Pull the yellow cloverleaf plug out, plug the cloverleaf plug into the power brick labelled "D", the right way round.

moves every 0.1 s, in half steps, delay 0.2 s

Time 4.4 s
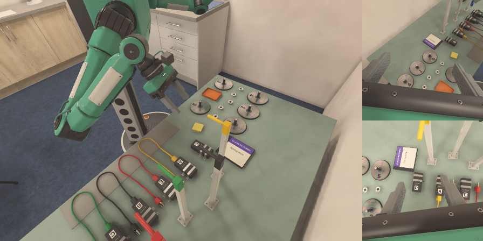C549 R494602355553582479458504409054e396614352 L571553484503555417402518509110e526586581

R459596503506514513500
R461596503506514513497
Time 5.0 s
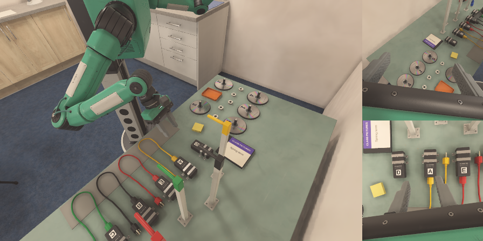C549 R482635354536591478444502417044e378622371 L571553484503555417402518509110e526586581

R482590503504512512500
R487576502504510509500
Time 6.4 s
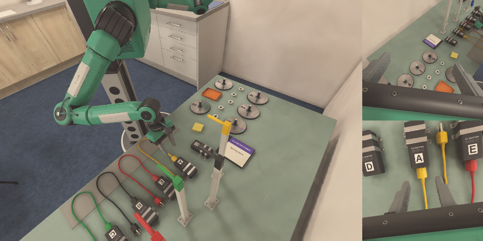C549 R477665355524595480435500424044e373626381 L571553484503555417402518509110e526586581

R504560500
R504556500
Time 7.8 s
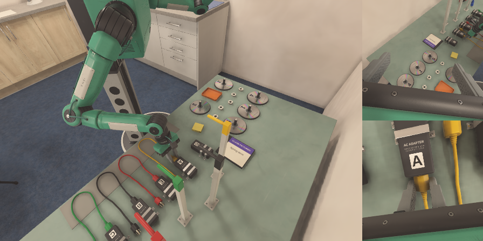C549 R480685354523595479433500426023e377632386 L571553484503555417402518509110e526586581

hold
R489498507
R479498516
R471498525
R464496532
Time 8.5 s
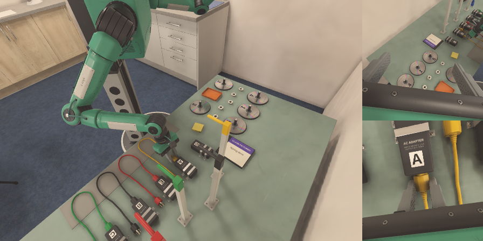C549 R479686355524595478433500426023e374632388 L572553483503555417402518509110e526586581

R518474532
R543466549500498500500
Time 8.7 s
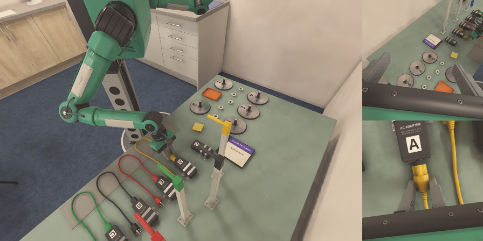C549 R475685359523595479433500426023e371630390 L571553484503555417402519509110e526586581

R553472559502496501500
R556482566502496501500
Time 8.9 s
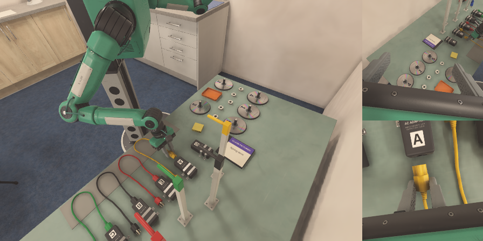C549 R476682362523595479433499426023e373632390 L571553484503555417402519509110e526586581

R555494563500496500500
R550502557
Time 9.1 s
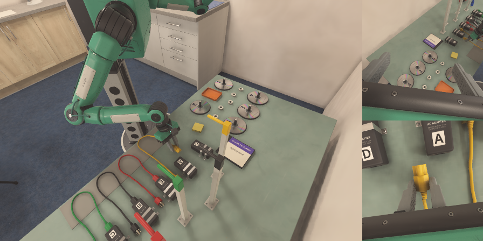C549 R483679368523595479434500425023e378635389 L572553483503555417402518509110e526586581

R539508544501498498500e541516485
R527510530e529496464
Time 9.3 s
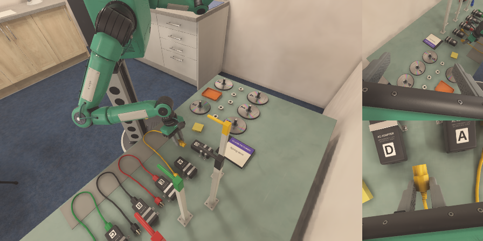C549 R489679374523595480435499424023e384639389 L571553484503555417402518509110e526586581

R513506513e519492467
R506500501
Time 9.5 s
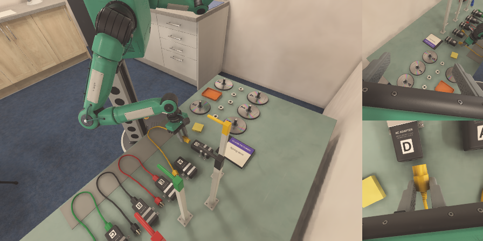C549 R493680379523595480435499424023e388641388 L571553484503555417402518509110e526586581

hold
hold
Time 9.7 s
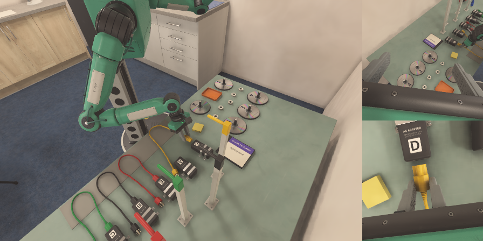C549 R495681381523595480436500423023e390640385 L571553484503555417402518509110e526586581

hold
hold
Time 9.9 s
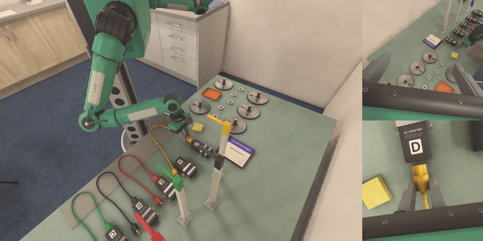C549 R496681381524595480436500423023e391640384 L571553484503555417402518509110e526586581

hold
R496498502
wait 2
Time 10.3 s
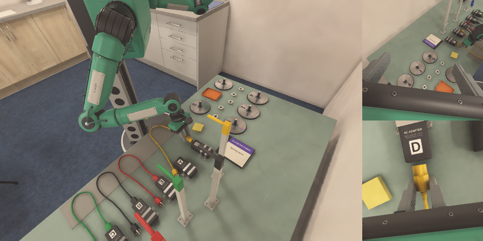C549 R496681381524595480436500423023e391640384 L571553484503555417402518509110e526586581

hold
R500508500
R501520498500498500500
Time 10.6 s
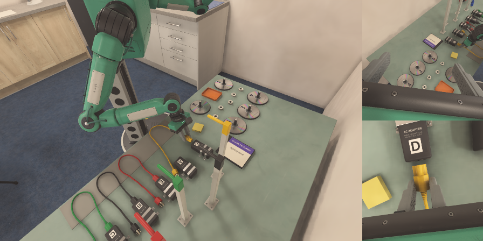C549 R495681381524595480436500423023e390640384 L571553484503555417402518509110e526586581

R501522498e503498495
R499516497e503496490
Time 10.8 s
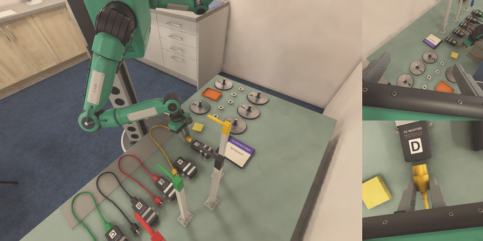C549 R495681381524595480436500423023e390640384 L571553484503555417402518509110e526586581

R502506497e507498492
R504500498e510502494
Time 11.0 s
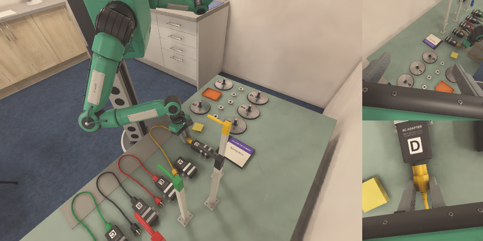C549 R496684380524595480436500423023e390640384 L571553484503555417402518509110e526586581

R508498495
R509498493
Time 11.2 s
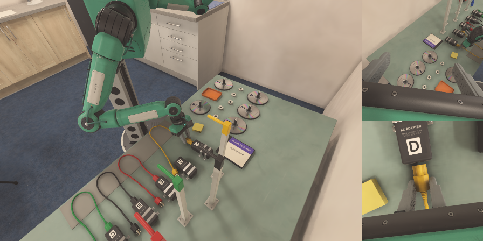C549 R496685380524595480436500423023e391640383 L571553484503555417402518509110e526586581

R505498496
hold
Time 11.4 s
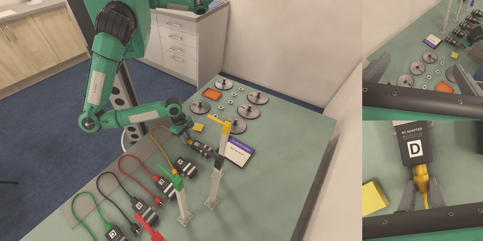C549 R497685379524595480436500423023e391640383 L571553484503555417402518509110e526586581

hold
R510496492
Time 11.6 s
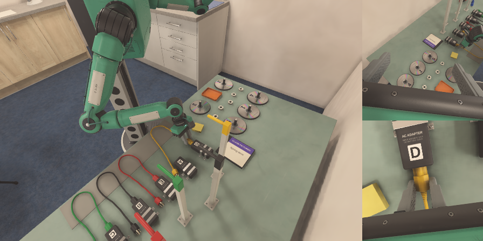C549 R498685379523595481436500423023e392640382 L571553484503555417402518509110e526586581

R518496485
R523496481498502496500
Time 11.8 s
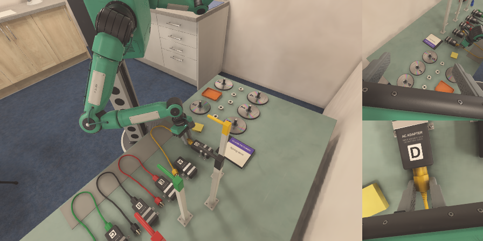C549 R498685379523595481436500423023e392640382 L571553484503555417402518509110e526586581

R523496481
R520496482496500495500
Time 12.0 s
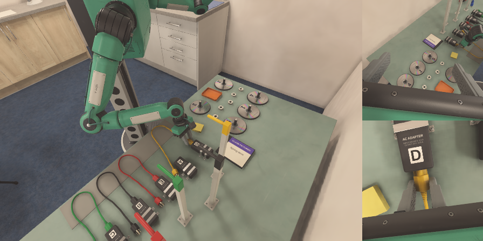C549 R499685378523596481436500423023e394640381 L571553484503555417402519509110e526586581

hold
R510496492498500496500
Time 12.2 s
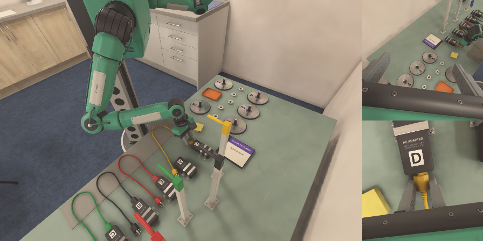C549 R499685377522596481436500423023e395641381 L571553484503555417402519509110e526586581

R501496498
R496496502
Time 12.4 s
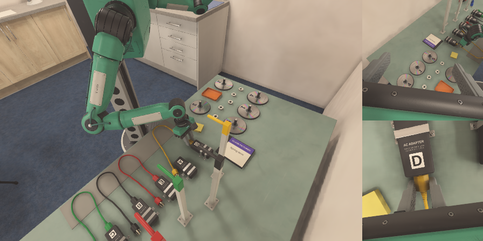C549 R500685377522596481436500423023e396641381 L571553484503555417402519509110e526586581

R494496506
R494496506
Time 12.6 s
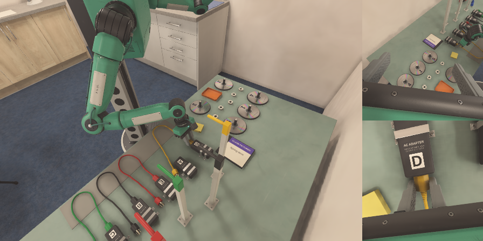C549 R500685377523595481436500423023e395641381 L571553484503555417402518508110e526586581

R494496506500500500500
hold
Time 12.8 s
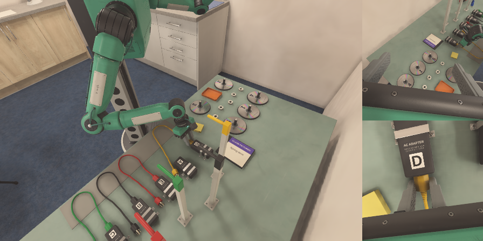C549 R500685377523595480436500423023e394641381 L572553483503555417402518508110e526586581

hold
R494496506500500500521
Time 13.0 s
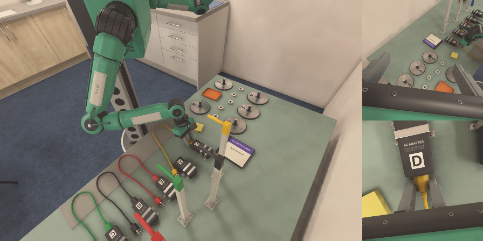C549 R500685377524595480436500423023e394641381 L571553483503555417402518509110e526586581

hold
hold
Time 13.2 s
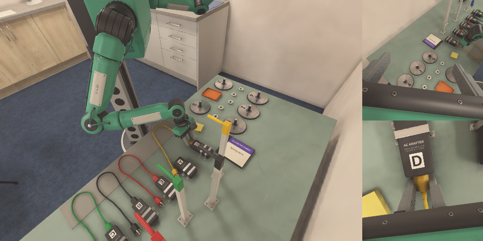C549 R500685377524595480436500423023e394641381 L571553483503555417402518509110e526586581

R497498501
R497496501
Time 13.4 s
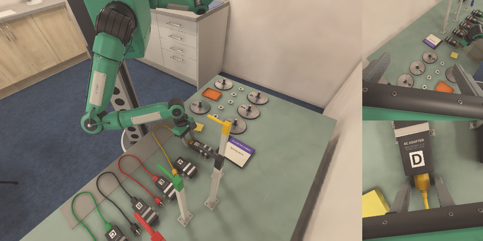C549 R499685377524595480436500423044e394640382 L571553484503555417402518509110e526586581

R493484503
R490466508
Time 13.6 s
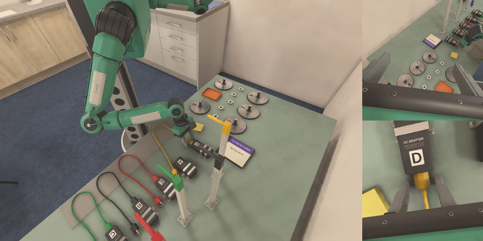C549 R499685378524595480436500423044e394640382 L571553484503555417402518509110e526586581

R487442511
R484424511
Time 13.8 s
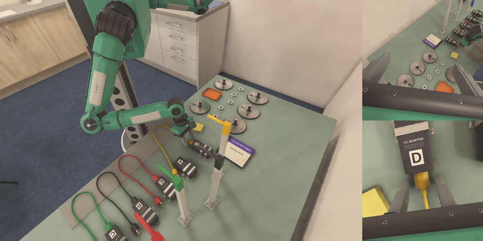C549 R499684378523595480436500423044e393640382 L571553484503555417402518509110e526586581

R483416513e509472454
R486418512e514454425
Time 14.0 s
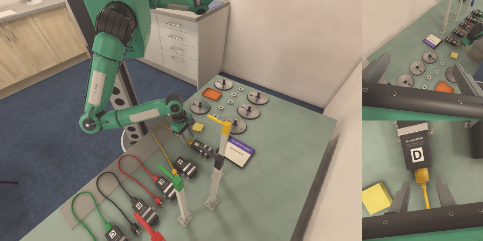C549 R498678379524595480436500423044e393639381 L571553484503555417402518509110e526586581

R488430509e519450425
R490446508e518458439
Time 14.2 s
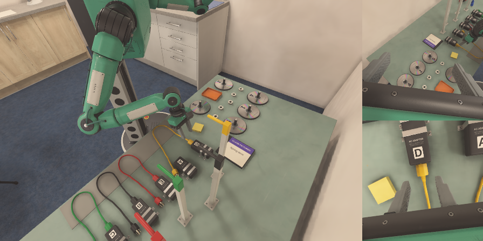C549 R496669380524595480436500423044e393637377 L571553484503555417402518509110e526586581

R494468506e514474464
hold
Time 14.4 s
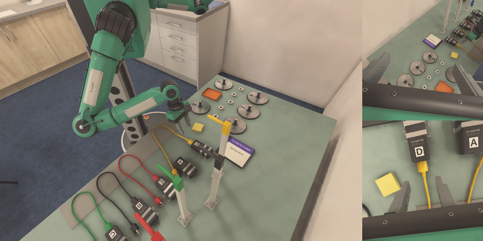C549 R495661381524595480436500423044e395631368 L571553484503555417402518509110e526586581

hold
hold
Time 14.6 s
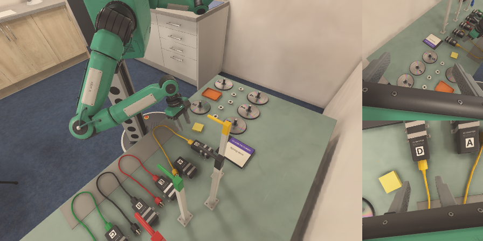C549 R494658381524595480436500423044e396628364 L571553483503555417402518509110e526586581

hold
hold
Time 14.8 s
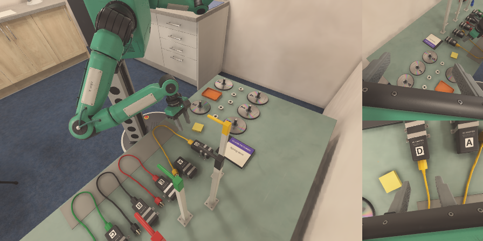C549 R494658381523595480436500423044e396628364 L571553484503555417402518509110e526586581

hold
hold
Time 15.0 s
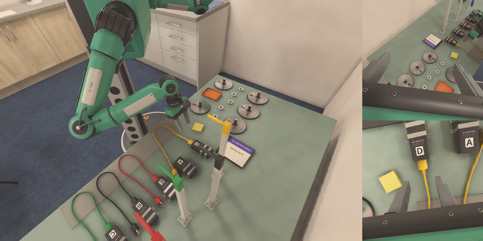C549 R494658381523595480436500423044e396628364 L571553484503555417402518509110e526586581

hold
hold
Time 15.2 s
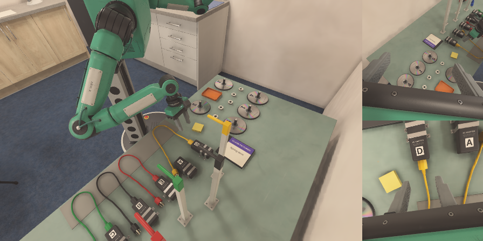C549 R494658381523595480436500423044e396628364 L571553484503555417402518509110e526586581

hold
hold
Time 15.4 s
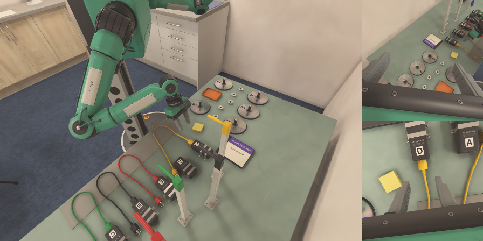C549 R494658381523595480436500423044e396628364 L571553484503555417402518509110e526586581

done
